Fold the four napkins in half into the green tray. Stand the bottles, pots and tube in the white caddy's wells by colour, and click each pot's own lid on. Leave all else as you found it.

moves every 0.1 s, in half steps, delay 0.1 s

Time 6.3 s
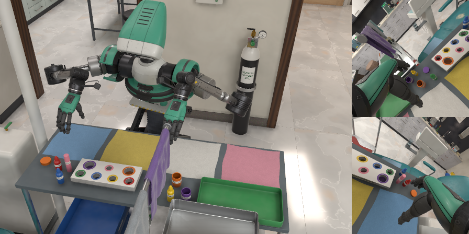C536 R390738562500600500460500409096t515488623i521606624m504606625r487607622l472604602e349722646 L495720526500600501541499591096t515512623i521394624m504394625r488393622l472396602e571719575

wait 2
R500502500e501496504 L500502500e503494505
Re501488509 Le508484511
Re504482512 Le511476516
Re504478517 L501502502e514470520
R500502500e505474518 Le515466521
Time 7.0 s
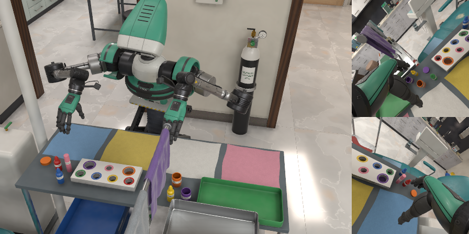C536 R390738562500600501460501409096t515488623i521606624m504606625r487607622l472604602e349720647 L495720526500600501541499591096t515512623i521394624m504394625r488393622l472396602e572716576

Re507470520 Le514462524
Re507468520 Le513458522
Re507466520 Le513456522
Re507468517 Le512458521
Re507468517 L500500500e511458519
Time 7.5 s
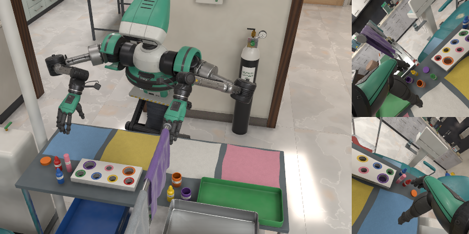C536 R390738562500600501460501408096t515488623i521606624m504606625r487607622l472604602e351712652 L495720526500600501541499591096t515512623i521394624m504394625r488393622l472396602e576706582

R500500500e508470514 Le509462516
Re506474513 L500498500e508466514
R500498500e504478509 Le505472511
Re503482508 Le504478509
L500498500
